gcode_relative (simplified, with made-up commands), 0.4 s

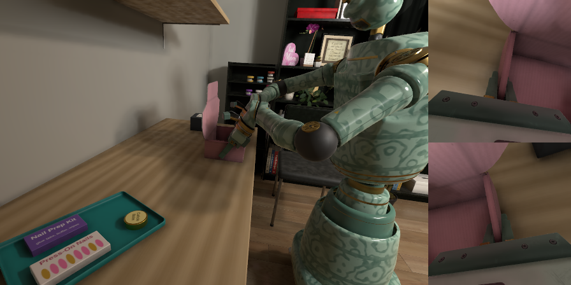R 578 -99 783, 53 0 -85, -1 -100 0, 9. L 576 126 786, 55 1 -83, 1 -100 0, 10. Base. Camera 465 901 1109, 17 -93 -34, -98 -20 5

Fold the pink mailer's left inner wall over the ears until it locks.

T1 G91 G1 X0.0 Y0.0 Z0.0 A0.0 B0.0 C0.0 S4.7
T2 G91 G1 X0.6 Y0.5 Z-2.5 A0.0 B0.0 C0.0 S8.0
